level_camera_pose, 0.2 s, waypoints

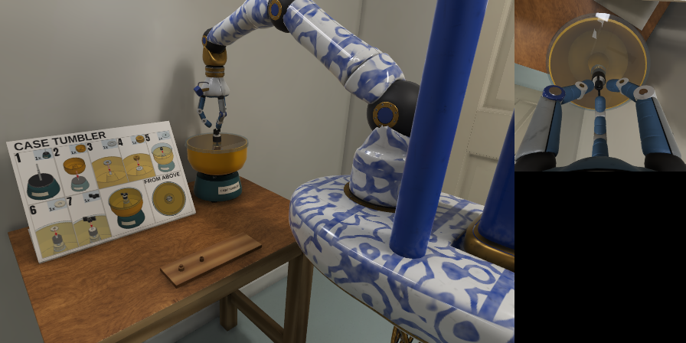R -130 258 1083, -1 100 2, -56 -2 83, 22, tips 0 -20 146, 17 9 146, -16 9 146. Base. Camera 510, 1 36 93, 100 -3 0
R468564521499600502444498583022t500500500i500500500m500500500 B500500500

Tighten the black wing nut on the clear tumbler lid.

R467565520500600502411499545023t500501500
